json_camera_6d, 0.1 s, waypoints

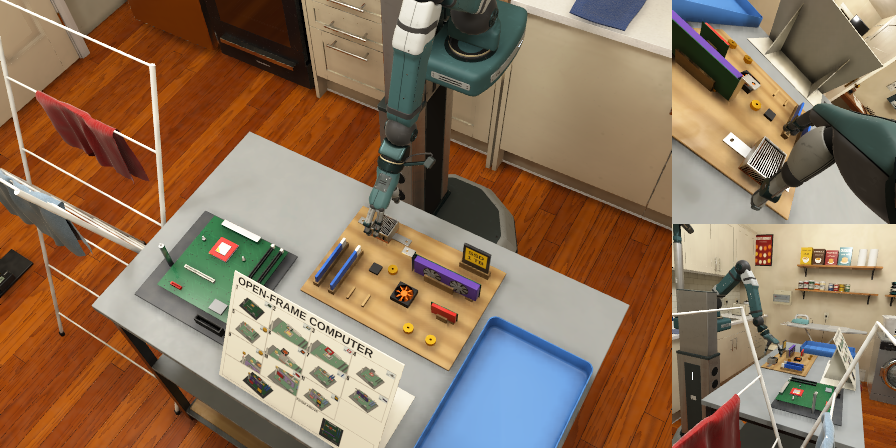R 124 -19 1791, 9 56 82, -54 72 -43, 96, tips 15 -12 123, 21 102 125, 4 106 125. Base. Camera 1547, -9 -57 -82
{"arm": {"position": [0.124, -0.019, 1.791], "rotation": [0.834, 0.409, -0.371, -0.545, 0.719, -0.431], "gripper": 0.096, "thumb": [0.015, -0.012, 0.123], "index": [0.021, 0.102, 0.125], "middle": [0.004, 0.106, 0.125]}, "base": [0.000, 0.000, 0.000]}

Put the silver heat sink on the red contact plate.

{"arm": {"position": [0.124, -0.019, 1.791], "rotation": [0.832, 0.408, -0.375, -0.546, 0.722, -0.425], "gripper": 0.094, "thumb": [0.015, -0.007, 0.124], "index": [0.021, 0.100, 0.125], "middle": [0.004, 0.101, 0.125]}, "base": [0.000, 0.000, 0.000]}
